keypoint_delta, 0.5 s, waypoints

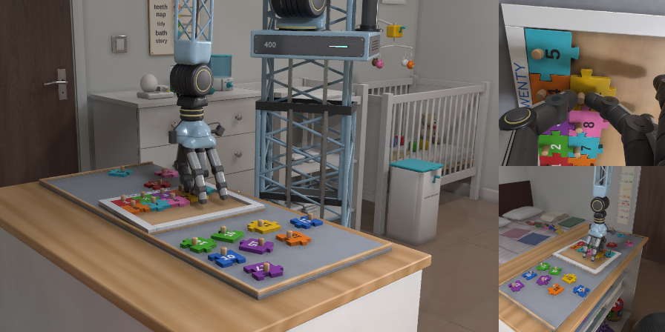R -143 430 1544, 0 100 0, 61 1 -79, 7, tips 0 -17 175, 30 99 175, 0 13 177, -30 95 176. Base. Camera 480, 0 24 97, 100 -1 0

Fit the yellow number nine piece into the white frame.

R500502501504501495496501505t500502499i500500500m500497500r500500500 B500500500
